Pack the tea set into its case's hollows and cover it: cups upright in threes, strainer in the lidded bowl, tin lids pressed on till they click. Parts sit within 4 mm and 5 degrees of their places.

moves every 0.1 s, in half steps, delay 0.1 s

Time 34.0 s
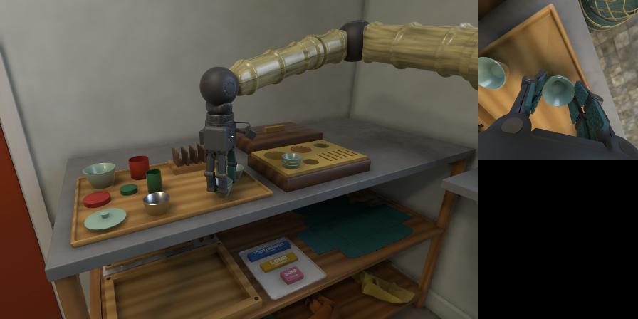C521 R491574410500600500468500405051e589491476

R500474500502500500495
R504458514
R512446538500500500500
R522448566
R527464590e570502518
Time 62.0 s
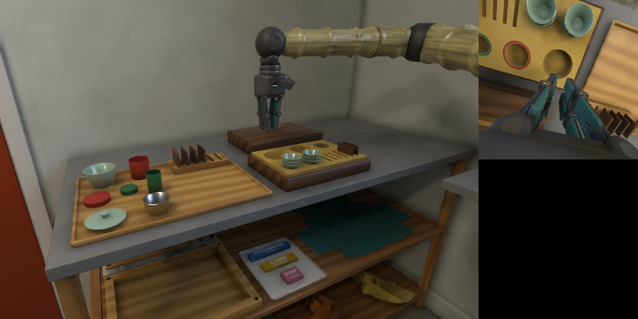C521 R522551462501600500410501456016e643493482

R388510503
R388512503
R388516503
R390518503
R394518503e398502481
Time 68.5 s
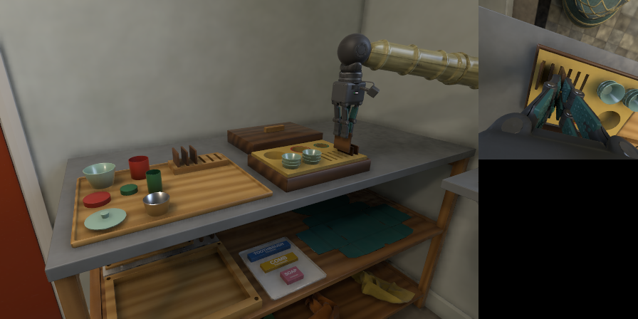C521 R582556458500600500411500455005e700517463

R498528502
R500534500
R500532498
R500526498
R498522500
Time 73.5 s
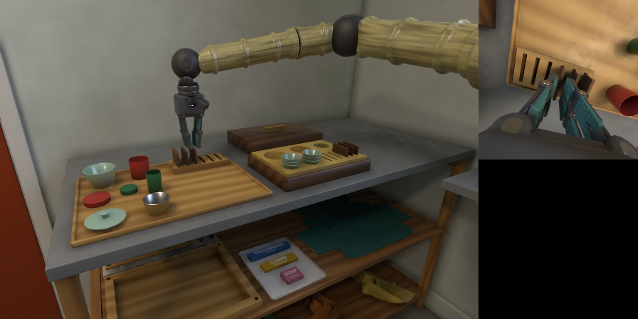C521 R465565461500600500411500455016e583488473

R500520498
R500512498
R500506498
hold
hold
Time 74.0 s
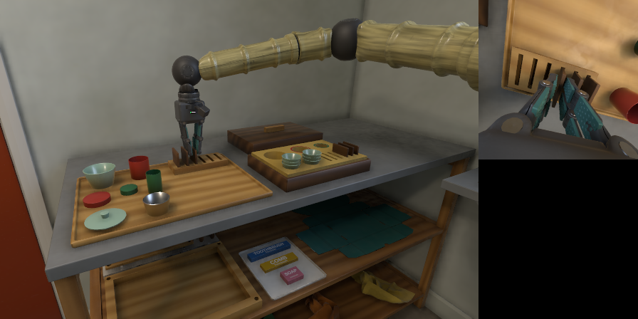C521 R465569461500600500411500455016e583491473

R500500500500502500484
hold
hold
hold
R500496498
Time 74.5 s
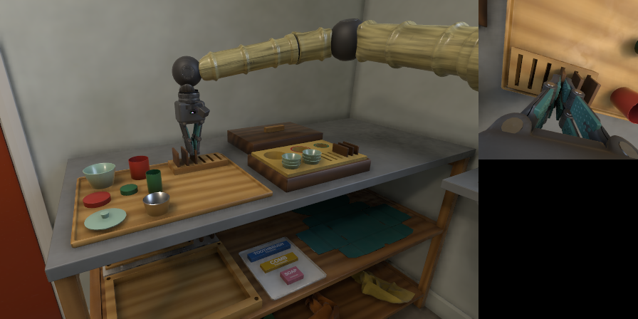C521 R465569461500600500410500456005e583491473

R500482498
R500464498
R502446498
R508438498
R536440498
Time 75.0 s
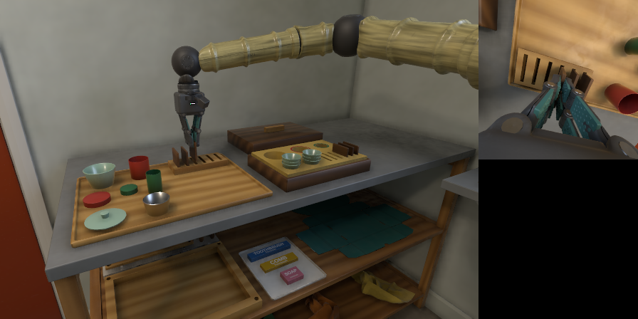C521 R465561461499600500410500456005e583488473

R566448496
R592458495
R604468493
R610478491e606508525
R612482491
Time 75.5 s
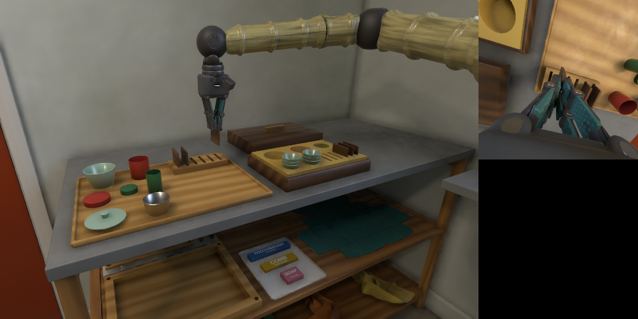C521 R486549460499600501410499456005e602483478

R612486493
R612488493
R612492493
R612494493
R614498493
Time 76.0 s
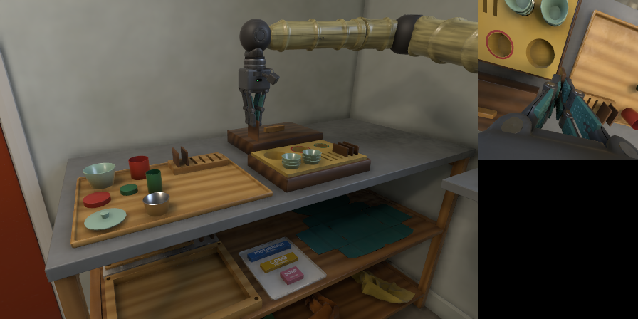C521 R516546458499600501410499456005e631487482

R612500491
R614502491
R614504493
R614506493
R612510493
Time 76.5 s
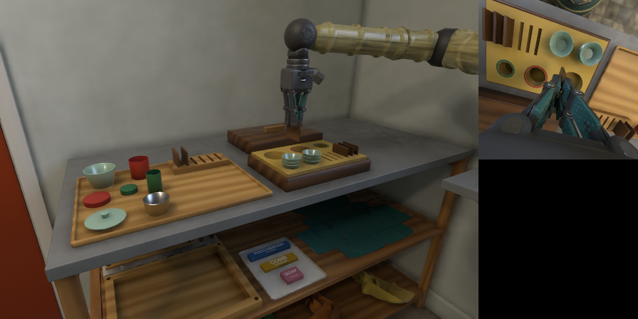C521 R546547457499600500410499456005e661497480

R610516493
R606520493
R590526493
R570530494500498498500
R542528496e540518476
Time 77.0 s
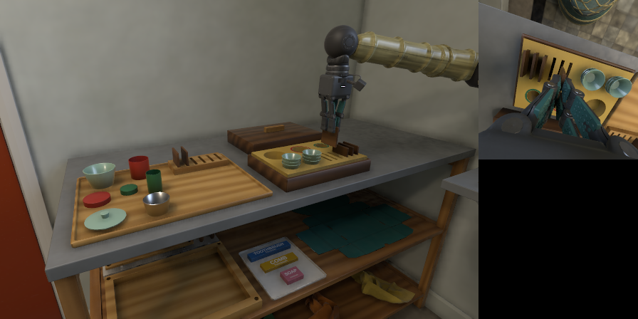C521 R573552456499600500410499456005e689512470

R520522498500500498500
R506514498
hold
hold
R500498498
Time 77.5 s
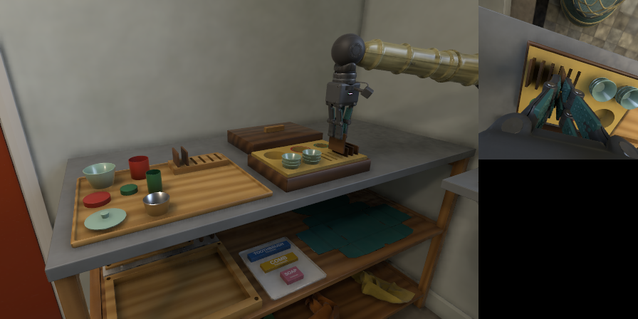C521 R577556456500600500410500456005e695515467

hold
hold
hold
R498508500
R498518502
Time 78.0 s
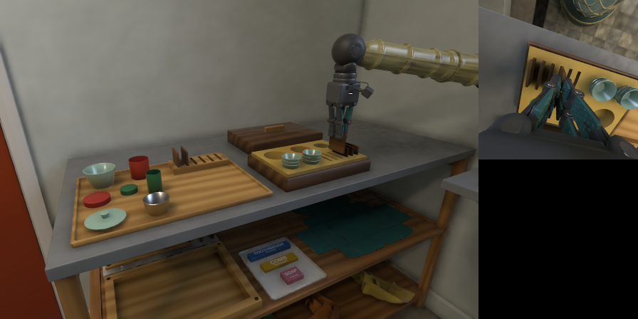C521 R577556456500600500410500456005e695515467

R498528502
R500534500
R500532498
R500526498
R500520498
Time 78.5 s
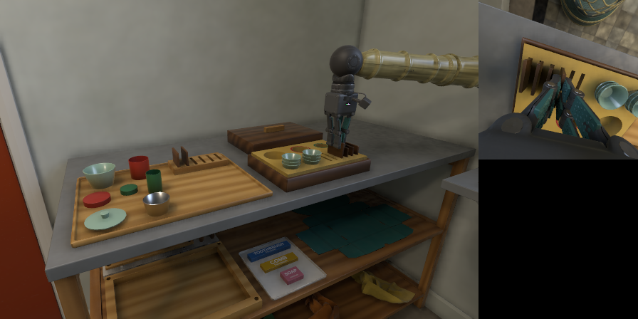C521 R577564456500600500410500456005e696515466

R500516498
R500510500
R500506500
hold
R498502498500500500510
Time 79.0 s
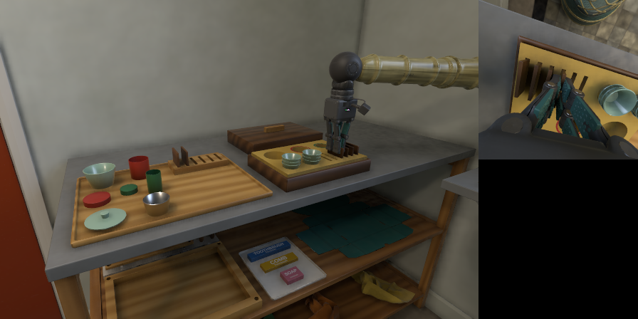C521 R577567456500600500410500456005e696515466

R498500498500500500507
R500500498
hold
R500496498
R500482500
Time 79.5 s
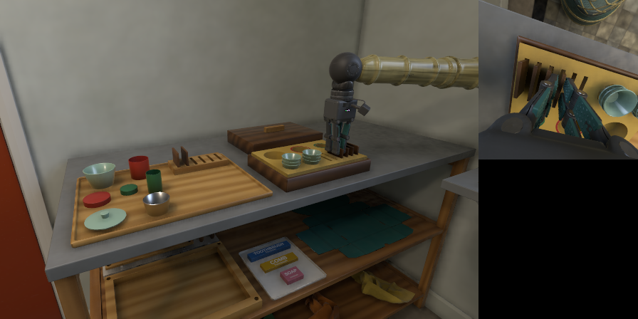C521 R577568456500600500410500456013e696515466

R498464500
R498448498
R490440498
R462446500
R428458502500500500503
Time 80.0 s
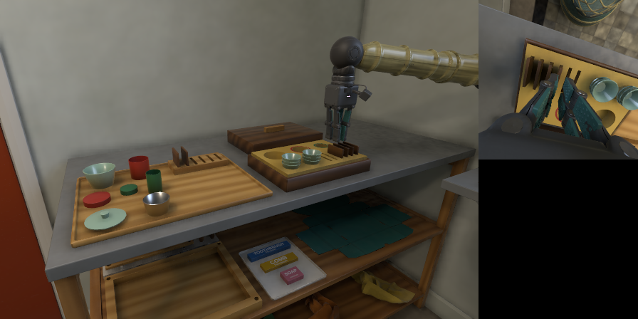C521 R575556456499600500410500455013e695515467

R402474501
R390484501
R386490501
R386494499
R384500501
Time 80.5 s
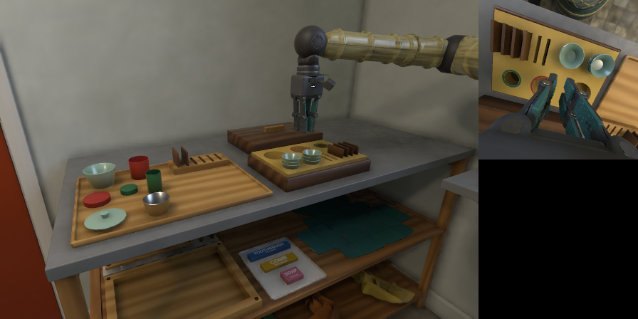C521 R548551456500600500410500455016e669502478

R384502501
R384504501
R386506501
R386508501e384474501
R386508501e386480497
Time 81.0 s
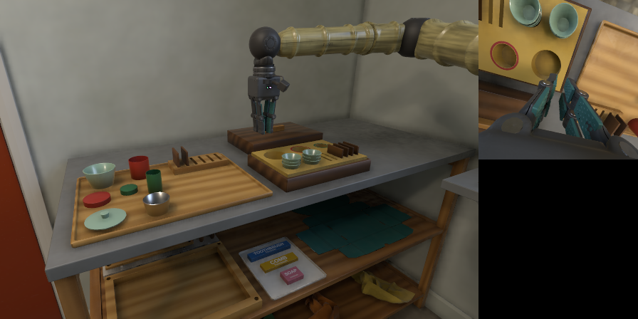C521 R517552457500600500410500456016e637489482

R386510501e390486493
R386510501
R386514501
R386514503
R386516503
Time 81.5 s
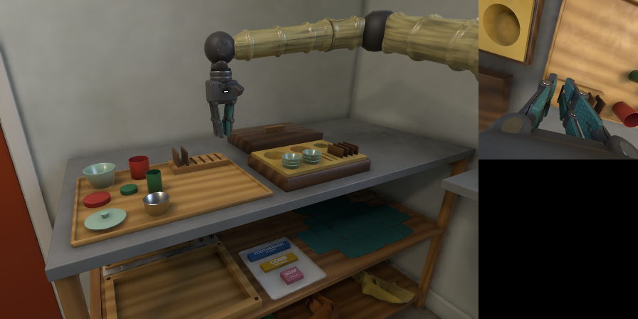C521 R487554457500600500410500455016e607484479

R390518503
R404518501
R422518501e430516476
R448516502
R472516502
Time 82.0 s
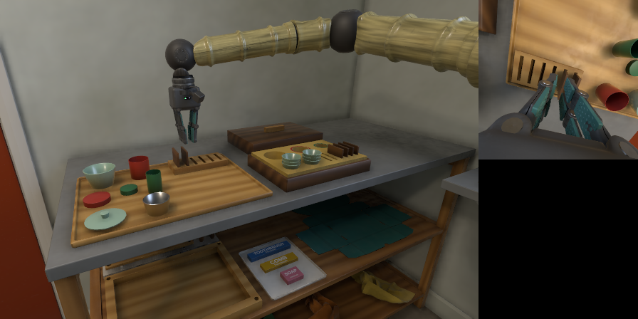C521 R461559457500600500410500456016e581485471

R488506502
hold
hold
R502500500500500500500
hold
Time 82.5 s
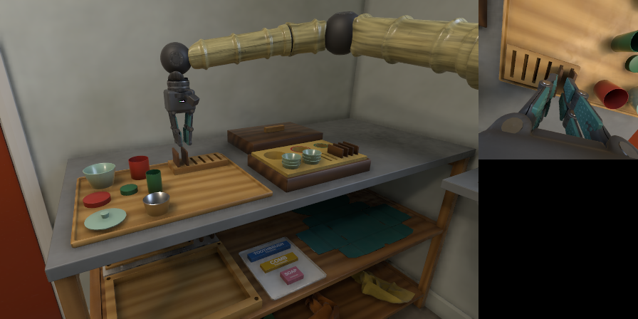C521 R459560457500600500410500456016e577487470

hold
hold
R500510500
R500520500
R502528500
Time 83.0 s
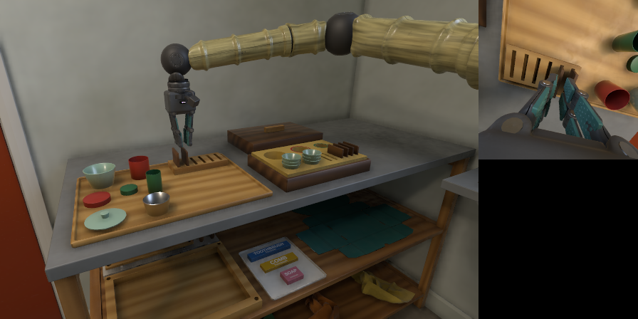C521 R459562458500600500410500456016e577487470

R500526500
R500524500
R500518498
R500514498
hold
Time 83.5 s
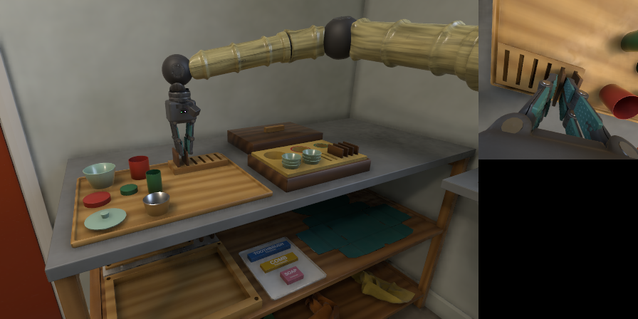C521 R459568458500600500410500456016e576490470

R500502500
R502500498500500500484
R502500498
hold
hold
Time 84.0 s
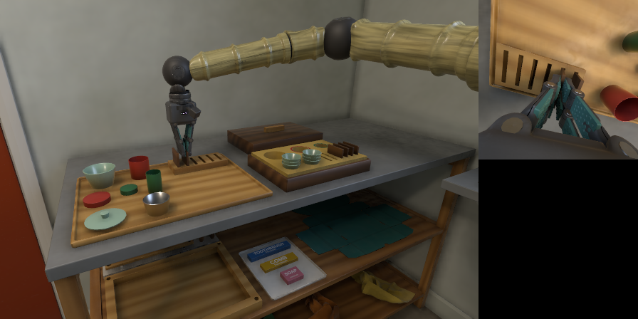C521 R459569458500600500410500456005e576490470

R500496500
R500482500
R500464498
R502446498
R508436498
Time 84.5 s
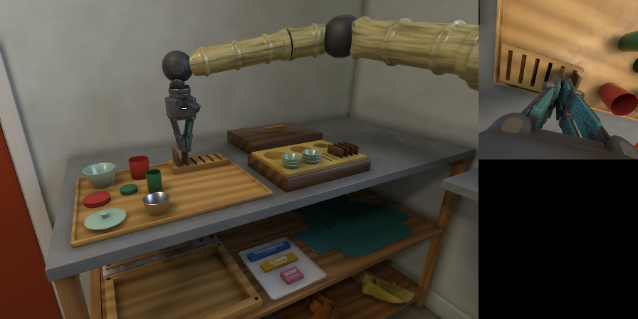C521 R459564458500600500410500456005e577488470

R538436496
R570444494
R594456495
R606466495
R610474495e604502529
